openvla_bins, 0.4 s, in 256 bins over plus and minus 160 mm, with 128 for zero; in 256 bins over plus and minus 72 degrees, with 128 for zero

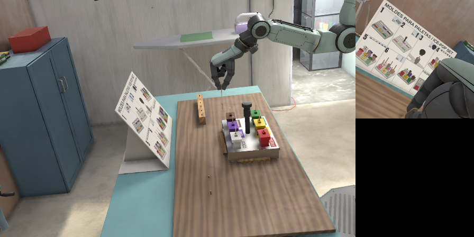R 171 -130 1348, 1 89 46, -98 -8 18, 0, tips 19 46 148, 23 62 150, 8 54 76, -14 52 67. Base. Camera 724, -12 -89 -44

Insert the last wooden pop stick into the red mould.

157 141 61 128 128 128 1 128 128 128 128 128 128 128 128 128 128 128 128 128 128 128
